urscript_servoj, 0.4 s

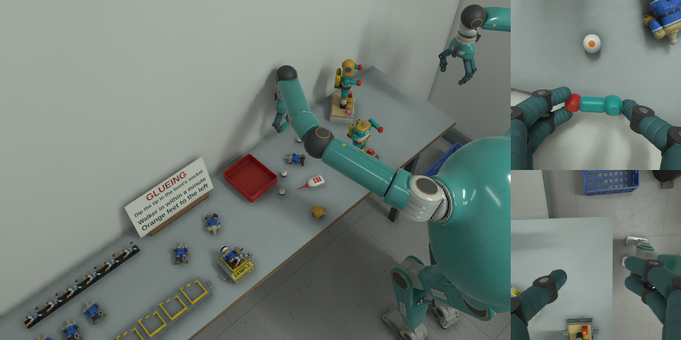R joints 147 87 -85 115 -59 101 53, 419 -237 238, -1 -2 -100, -99 -15 1, 61, tips 0 -40 146, 12 38 147, -12 39 147. L joints 120 55 -84 51 -80 89 131, 682 280 68, 1 0 -100, -34 94 -1, 50, tips 0 34 145, 12 -34 146, -12 -32 146. Torso joints 338. Base. Camera -356 1027 1475, 52 -31 -80, -54 -84 -3
servoj([2.5639, 1.5157, -1.4800, 2.0040, -1.0327, 1.7714, 0.9182]) # right
rq_move(132) # right
set_thumb([0.000, -0.040, 0.146]) # right
set_index([0.012, 0.038, 0.147]) # right
set_middle([-0.012, 0.039, 0.147]) # right
servoj([2.0880, 0.9684, -1.4648, 0.8845, -1.3943, 1.5535, 2.2894]) # left
rq_move(153) # left
set_thumb([0.000, 0.034, 0.145]) # left
set_index([0.012, -0.034, 0.146]) # left
set_middle([-0.012, -0.032, 0.146]) # left
set_torso([0.338])
set_base([0.000, 0.000, 0.0000])

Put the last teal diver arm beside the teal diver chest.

servoj([2.5652, 1.5160, -1.4792, 2.0045, -1.0319, 1.7723, 0.9192]) # right
rq_move(131) # right
set_thumb([0.000, -0.039, 0.146]) # right
set_index([0.012, 0.039, 0.147]) # right
set_middle([-0.012, 0.038, 0.147]) # right
servoj([2.1104, 1.0729, -1.4990, 1.0585, -1.3630, 1.5380, 2.2509]) # left
rq_move(182) # left
set_thumb([0.000, 0.024, 0.143]) # left
set_index([0.012, -0.025, 0.145]) # left
set_middle([-0.012, -0.025, 0.146]) # left
